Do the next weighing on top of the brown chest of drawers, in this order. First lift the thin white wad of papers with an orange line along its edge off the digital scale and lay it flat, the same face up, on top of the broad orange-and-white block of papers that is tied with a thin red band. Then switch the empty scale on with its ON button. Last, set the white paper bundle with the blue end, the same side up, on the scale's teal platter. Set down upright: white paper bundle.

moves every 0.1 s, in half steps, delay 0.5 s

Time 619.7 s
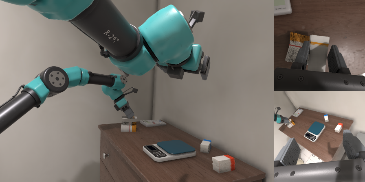C508 R537509400539535585589511455094 L500582560560580504507499400042

L500506500
hold
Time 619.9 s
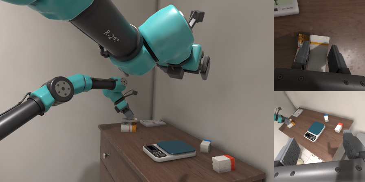C508 R537509400539535585589511455094 L500586565560580504507500400042

hold
hold
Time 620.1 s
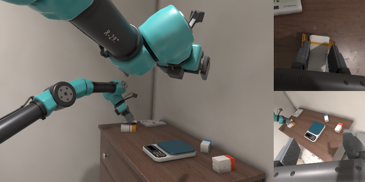C508 R537509400539535585589511455094 L500590566560580504507500400042

L500498500500500500518
hold
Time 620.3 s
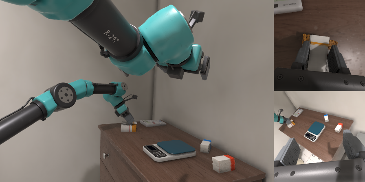C508 R537509400539535585589511455094 L500591566560580504507500400042

hold
hold
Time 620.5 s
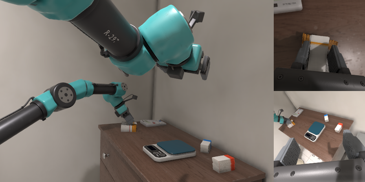C508 R537509400539535585589511455094 L500591566560580504507500400042

R501502502500500500460 L500498500
R499514513497502502460 L496482498
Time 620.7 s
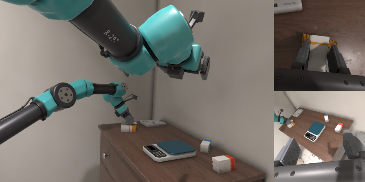C508 R537509400539535585589511455094 L500591566560580504507500400043

R496528524492502503460 L492464498
R496534528492502503460 L486456497
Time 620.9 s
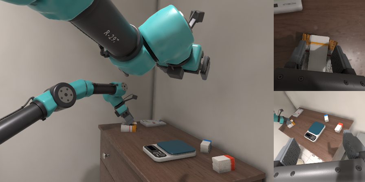C508 R537509400539535585589511455094 L500591566560580504507500400060

R496536531493502504460 L485458491
R496536531493502504460 L483458487
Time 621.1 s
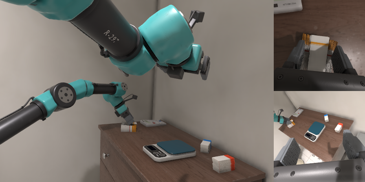C508 R537509400539535585589511455093 L500591566560580504507500400060

R496538531492502503460 L483458487500500500534
R494552544490504504460 L471452476499500503500
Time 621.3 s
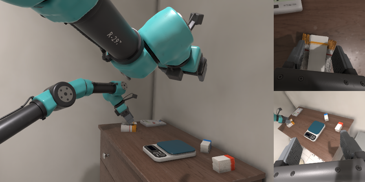C508 R537511402539537584588511455079 L499588566560580504507500400060

R493568556487504506462 L456444457
R493578564483504506500 L445438447499500503500
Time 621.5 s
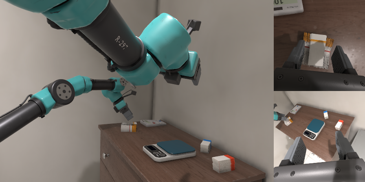C508 R537514405539541583588510454061 L498584565560580504507500400060

R492576566481504507500 L444444441499500503500
R489576566482504509500 L444448441500500504500
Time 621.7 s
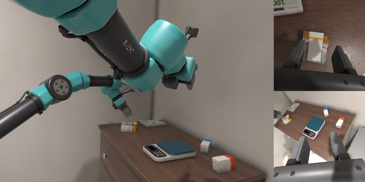C508 R536520409539545581587510453038 L495578563560580504507500400066

R489578566482504509500 L440444438
R491576565483504506500 L446450444499502503500
